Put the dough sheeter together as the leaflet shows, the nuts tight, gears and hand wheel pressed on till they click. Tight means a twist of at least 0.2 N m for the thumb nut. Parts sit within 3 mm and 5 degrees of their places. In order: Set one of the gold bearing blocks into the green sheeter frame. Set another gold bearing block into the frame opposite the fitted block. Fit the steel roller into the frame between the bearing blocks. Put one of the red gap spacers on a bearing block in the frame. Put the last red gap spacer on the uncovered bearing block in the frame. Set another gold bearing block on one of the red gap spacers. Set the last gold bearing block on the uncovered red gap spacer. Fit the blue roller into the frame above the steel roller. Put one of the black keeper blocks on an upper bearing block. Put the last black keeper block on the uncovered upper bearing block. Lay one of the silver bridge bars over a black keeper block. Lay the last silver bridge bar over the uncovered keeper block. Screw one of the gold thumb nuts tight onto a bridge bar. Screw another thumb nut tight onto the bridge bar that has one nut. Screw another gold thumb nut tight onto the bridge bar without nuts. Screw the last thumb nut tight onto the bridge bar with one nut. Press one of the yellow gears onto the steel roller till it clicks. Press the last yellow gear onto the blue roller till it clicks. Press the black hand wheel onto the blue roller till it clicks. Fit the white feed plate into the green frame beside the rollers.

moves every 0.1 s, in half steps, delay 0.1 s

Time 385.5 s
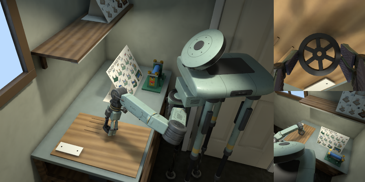C539 R464757478471594484548500412078e550711431

R458498488482500534500e498520493
R458498488482498534500e503504499
R458498486482498534500
R456500486480500534500
R454504485480500534500
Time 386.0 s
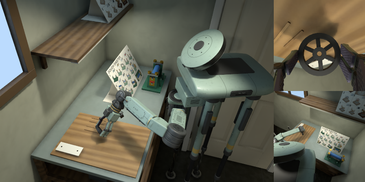C539 R452757474444577469549500413078e550715429

R456506487482500534500
R458508486482500534500
R458508486482500534500
R466506489484500528500
R473508491489500522500
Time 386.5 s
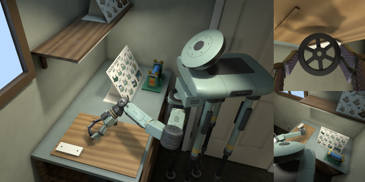C539 R441758470425550458549500413078e547718429

R485514495494500513500
R494520498
R500518500
R500514500500500500514
hold
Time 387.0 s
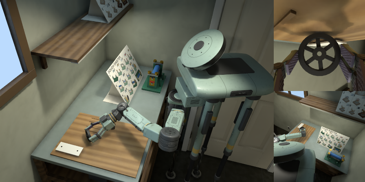C539 R438762470421542456549500413079e544722429

hold
hold
hold
R500500500503500492500
R500498500508500484500
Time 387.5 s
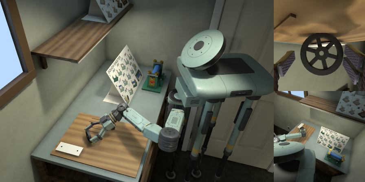C539 R438763470421543456549500413092e544722429

R498496499512500477500e499490504
R497496497516498470500
R497498497520500466500
R498498499520500466500
R498498499518500466500
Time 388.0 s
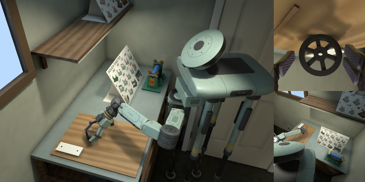C539 R437762469435567463549500413092e544718430

R498498499518500466500
R498498499520500466500
R498498499520500466500
R498500499518500466500
R498500499518500466500
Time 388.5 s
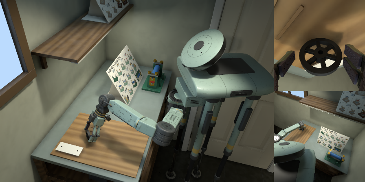C539 R437761469460589477549500413092e538716433

R498500499517500468500
R498500499517500468500
R498502499518500466500
R499504497518500466500
R499504497517500468500
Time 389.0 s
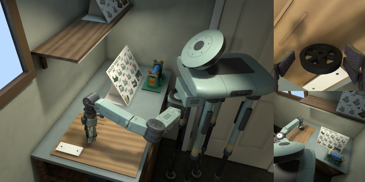C539 R436762469492600496549500413092e524718439

R498502499516500472500
R498502499512500477500
R500502500508500484500
hold
R500500500
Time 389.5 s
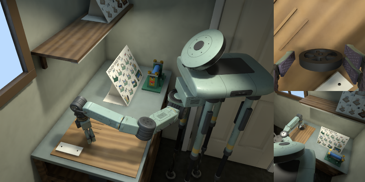C539 R436762469511599506549500413092e516720444

R500500500500500500500
hold
hold
R501500498
R501500496500498500477
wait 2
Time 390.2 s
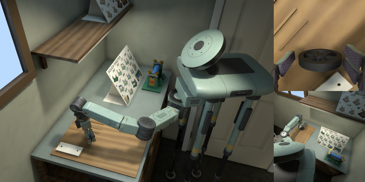C539 R436762468511599506549500413092e516720444

hold
hold
hold
hold
R502500501500500500492
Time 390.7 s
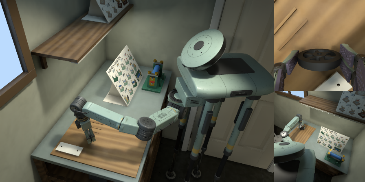C539 R436762468511599506549500413077e516720444

hold
R500500500
hold
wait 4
R505480504
R515462511
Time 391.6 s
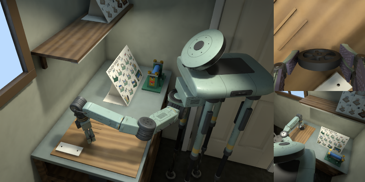C539 R436762468511599506549500413076e516720444

R537452527500498500500
R560456543500496500500
R577464555500494500500
R585474562501492498500
R589482568501490498500
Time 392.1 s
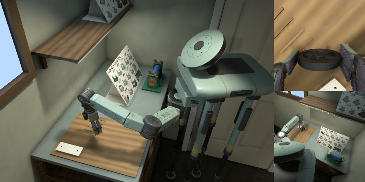C539 R448752477510599506552500414076e523714441

R588488571503490499500
R587492573503490499500
R587494575503490499500
R583496574501490498500
R583498574501490496500e523476501
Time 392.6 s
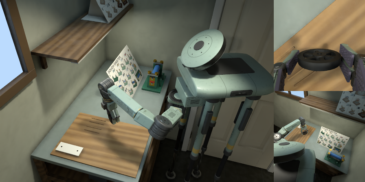C539 R471749496508599507559500419076e534710437

R584498576503490497500e520478503
R584498576503490499500e500502500
R584498576503490499500e491504501
R582498576503490499500e482504504
R582494576503490499500e475500511
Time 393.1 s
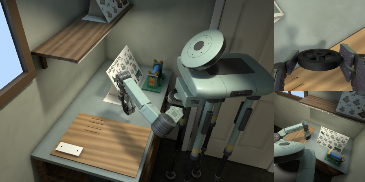C539 R493748516508599508567500425076e537706438

R583494574502490501500e465502516
R584492576504488501500e456500523
R584492576504488499500e441504533
R584490578504488499500e421506548
R582490578504490499500e411504565
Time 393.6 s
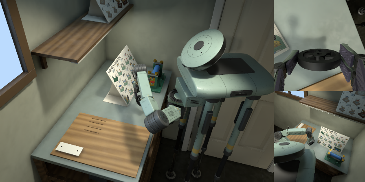C539 R514746536506599510574503433076e527705443

R580490577504490501500e410498580
R581492580504488501500e412488601
R580492583504488501500e417480618
R578492583504488501500e430476628
R577494587505488504500e442472643
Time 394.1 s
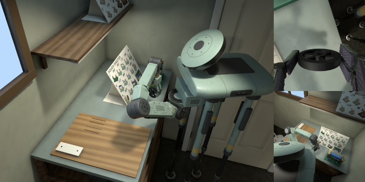C539 R535744557502599512581505441076e505702466

R574494588505490504500e456474652
R572494589506490502500e469478656
R568494592505490504500e482482661
R563494597505490504500e496490663
R558496599505490504500e507504658
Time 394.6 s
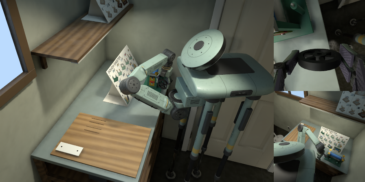C539 R554743580497599515586510450076e494695506

R553496602505492504500e516516655
R548496602506492506500e524528649
R543496605506492506500e532538644
R539498606504492506500e540542633
R536500609504492506500e551524607
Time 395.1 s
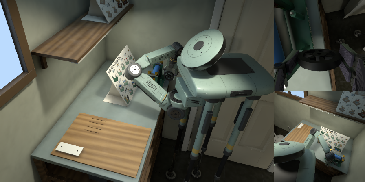C539 R567742606491598517589516457076e499699547

R530504611506492506500e559504583
R524506613506492508500
R515508613506490508500
R499514611508490509500
R484520606507492511500
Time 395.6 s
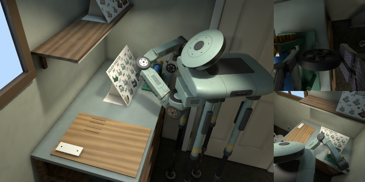C539 R574743635483597518591522465076e514701570

R461524592505492510500
R443528578506494508500
R425530560504496506500
R420530543
R431524530
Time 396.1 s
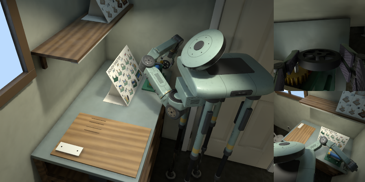C539 R562749657475595520591530472076e520705577

R449516519
R474508508
hold
hold
hold
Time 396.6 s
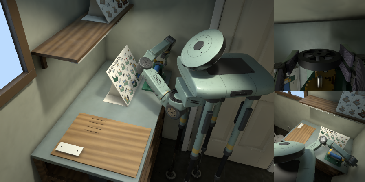C539 R551753662474594521591531472076e516708575

R503486497
R507474492502498501500
R508468488
R504474487500498500500
R500484487
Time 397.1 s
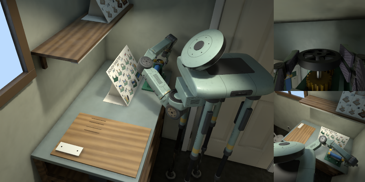C539 R553748660474594521591531473076e517705574

R497494489
R498500487
R496500486
R494500481
R493500477e483504488
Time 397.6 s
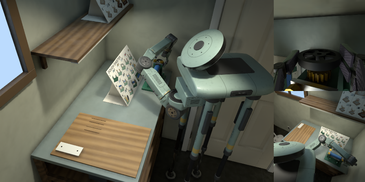C539 R552747655474594521591531474076e514704571

R493500477
R492500479
hold
hold
R497500491
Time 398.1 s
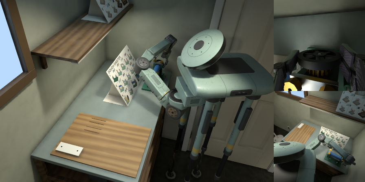C539 R551747654475594523591531473076e511704569

R498502499
R500500506
R503500511
R503500511
hold
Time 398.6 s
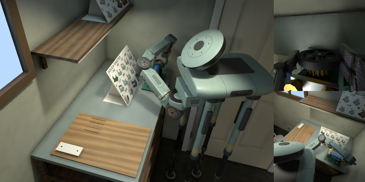C539 R551747655474594521591531474076e514705571

hold
R498500499
R499500496
R499500496
R499502497500500500510
R498502499500500500509
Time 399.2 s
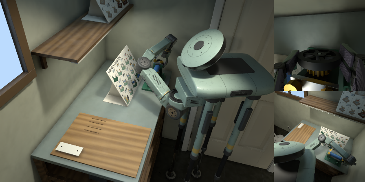C539 R551747655474594521591531474076e513704571

hold
hold
R500494500
R500474500
R502450501
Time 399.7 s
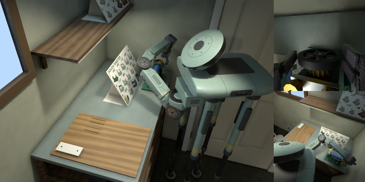C539 R551747655474594521591531474085e513704571

R503430499
R501422496
R503432480e507490498
R504450457500498500500e489502490
R496466429500492500500e473494468
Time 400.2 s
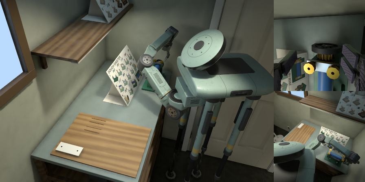C539 R552730653474594521591531473085e517699570

R492472405498486499500
R485484392497482497500
R476494387497478497500
R470502387495476496500
R470506389495476496484e452504429
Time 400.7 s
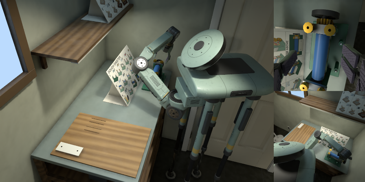C539 R549724628473595518594530485085e507696556

R469508391497476497500e454510428
R465510389497478497500
R464510391495478496500
R463512391496476494500
R463512391496476494500
